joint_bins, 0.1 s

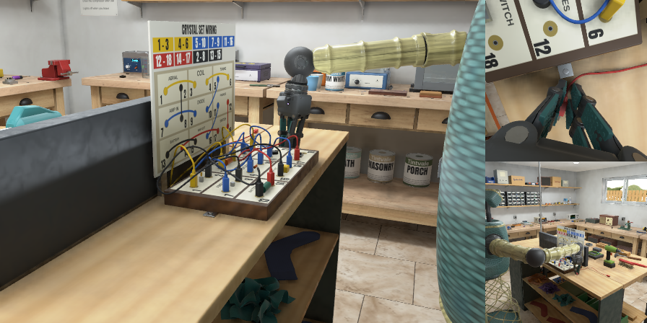R joints 102 68 73 104 -83 -78 -41, 712 -426 902, 3 11 -99, 97 -26 0, 11. Torso joints 604. Base. Camera 52 684 1219, 57 -77 -27, -80 -60 2

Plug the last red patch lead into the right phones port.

129 128 128 128 129 127 128 13 128 128 128 128
